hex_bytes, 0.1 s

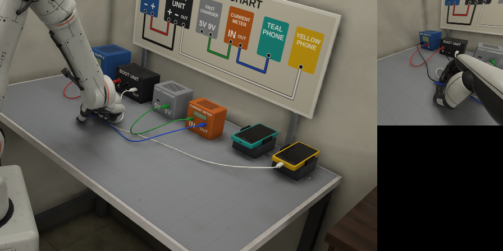R -245 672 1355, -42 83 36, 47 -14 87, 4, tips 25 49 154, 25 86 157, 9 62 106, -14 57 94, -31 55 85. Base. Camera 674, 6 44 90, 99 -14 0

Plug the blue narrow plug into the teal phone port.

800800800800800800F71800800800800800800800800800800800800800800800800800800
